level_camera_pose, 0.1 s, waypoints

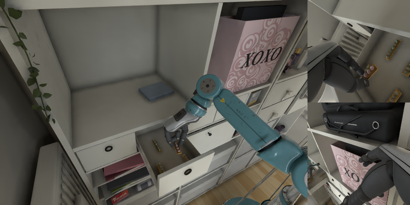R 623 39 601, -52 68 -52, -73 -3 68, 96, tips 15 -12 123, 21 106 124, 4 106 125. L 76 419 328, 10 98 -15, 98 -7 20, 4, tips 15 -33 125, 16 -60 126, 7 -44 67. Camera 1580, 0 60 80, 100 0 0
R656510400448568448427497568096t500500500i500500500m500500500 L519605332510598485598493520004t500500500i500500500m500500500

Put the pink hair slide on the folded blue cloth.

L513591345517597483597480484000t501494498i501506498
